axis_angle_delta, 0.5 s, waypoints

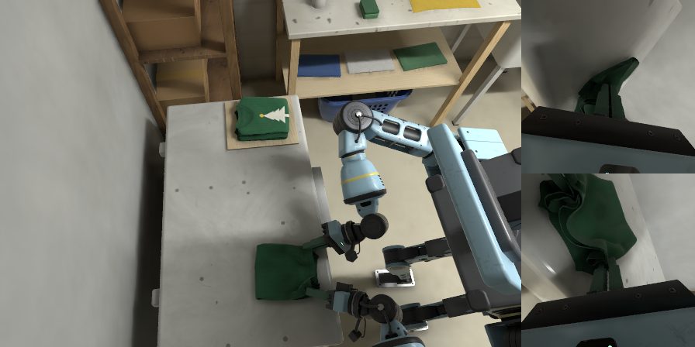R 546 -68 883, 86 6 -51, 50 -27 82, 5. L 557 63 887, 78 -39 -49, 57 11 82, 2. Base. Camera 691 236 1940, -2 -48 -88, -100 9 -3

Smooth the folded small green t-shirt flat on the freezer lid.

right position: -0.4 -0.6 -0.4; rotation: -0.85 -0.05 0.52 4.1; gripper: 0.7
left position: -0.2 1.1 -0.4; rotation: 0.81 -0.29 -0.50 4.9; gripper: 0.0
base: 0.0 0.0 0.0
